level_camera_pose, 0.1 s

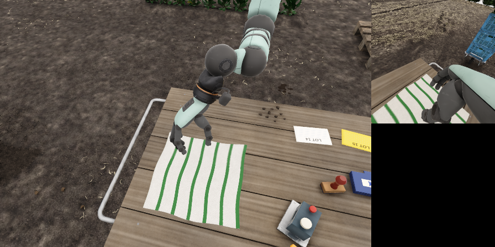R 12 534 350, 22 92 -33, -97 17 -18, 56, tips 15 12 124, 24 82 126, 5 83 125, -14 82 122, -36 83 110. Camera 1606, -2 78 62, 100 3 0
R503633337522592467403517482056t500500500i500500500m500500500r500500500l500500500

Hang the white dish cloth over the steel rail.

R497634337512596474401511493056
